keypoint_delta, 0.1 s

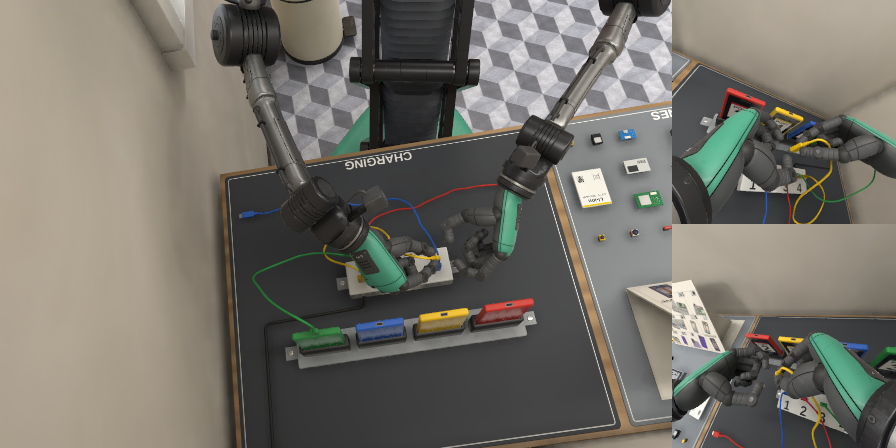R 63 826 248, 72 62 31, 17 28 -95, 0, tips 14 37 124, 16 55 125, 7 45 63, -10 43 56, -22 42 51. L 92 842 261, -89 42 -20, -34 -28 90, 13, tips 17 -27 107, 17 -67 108, 7 -43 74, -10 -39 65, -21 -39 60. Base. Camera 1021, -9 93 35, 100 10 0

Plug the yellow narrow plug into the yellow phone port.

R508487495491516485490514484t502512496i501490496m500500500r500500500l500500500 L523511504499499507504507501t501501500i500500500m500500500r500499501l500500499
